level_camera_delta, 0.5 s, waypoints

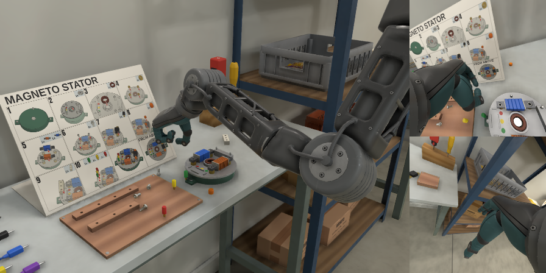R 541 360 1071, 0 100 0, -28 0 96, 96, tips 15 -12 123, 21 106 124, 4 106 125, -13 107 122. L -76 440 920, 7 98 18, 93 0 -37, 0, tips 18 -35 105, 19 -58 106, 6 -43 73, -10 -40 65. Base. Camera 529, 0 41 91, 100 -1 0

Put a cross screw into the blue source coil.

R500500500 L461533501506487498507t500504502i499495502m500500502r500500501
